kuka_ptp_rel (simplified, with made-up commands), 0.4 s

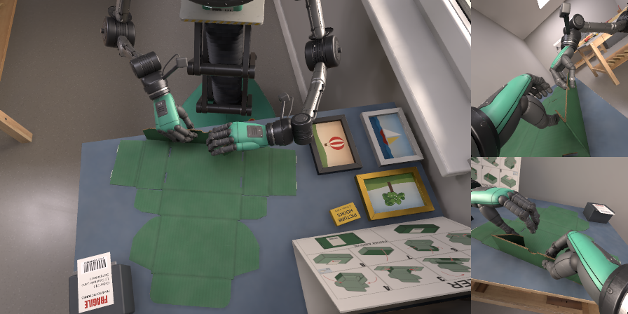R joints 21 26 -25 122 29 -67 44, 493 -43 876, 7 50 -86, 99 6 12, 0, tips 18 38 122, 21 49 124, 8 49 124, -12 48 121, -27 49 110. L joints 37 24 -20 87 100 -70 -67, 528 45 900, 9 -63 -77, -11 76 -64, 50, tips 13 -14 124, 21 -79 125, 4 -79 125, -12 -80 122, -28 -82 109. Torso joints 225. Base. Camera 881 113 1626, -40 -3 -92, -8 100 0

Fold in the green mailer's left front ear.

L: PTP_REL {A1 -0.54, A2 0.09, A3 -0.68, A4 1.72, A5 -0.57, A6 -0.05, A7 0.81}
L: GRIP(48.3)
L: SET_thumb({thumb_x 1.1, thumb_y -0.5, thumb_z 0.0})
